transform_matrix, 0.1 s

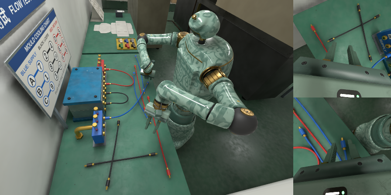R 341 -148 72, -22 -42 -88, -89 46 0, 34. L 452 391 206, 30 36 -88, 78 -63 1, 34. Base. Camera 583 699 790, -19 -65 -74, -98 19 9
right matrix: -0.405 -0.888 -0.217 0.341 -0.785 0.459 -0.416 -0.148 0.469 0.001 -0.883 0.072; gripper: 0.034
left matrix: 0.554 0.777 0.301 0.452 0.687 -0.630 0.361 0.391 0.470 0.007 -0.883 0.206; gripper: 0.034
base: 0.000 0.000 0.000

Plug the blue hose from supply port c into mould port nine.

right matrix: -0.405 -0.888 -0.218 0.342 -0.790 0.459 -0.406 -0.148 0.460 0.008 -0.888 0.070
left matrix: 0.554 0.777 0.298 0.451 0.687 -0.629 0.363 0.391 0.470 0.004 -0.883 0.205
